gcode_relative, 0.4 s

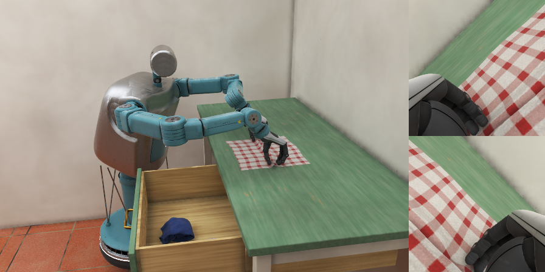R 748 -176 815, 0 0 -100, 90 44 0, 20, tips 14 25 124, 21 60 125, 4 59 125. L 641 40 815, 1 -1 -100, -90 -44 -1, 23, tips 15 -24 125, 21 -62 126, 4 -63 125. Base. Camera 934 -1483 1451, -32 87 -37, 94 32 -4

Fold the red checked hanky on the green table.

T1 G91 G1 X0.0 Y0.0 Z0.0 A0.0 B0.0 C0.0 S12.1
T1 M100 (thumb) 0.8 -2.3 0.0
T1 M100 (index) 0.0 -4.9 0.6
T1 M100 (middle) 0.1 -5.1 -0.1
T2 G91 G1 X0.0 Y0.0 Z-0.4 A0.0 B0.0 C0.0 S6.7
T2 M100 (thumb) 0.1 -5.7 0.1
T2 M100 (index) 0.1 6.5 0.4
T2 M100 (middle) 0.0 5.7 0.1
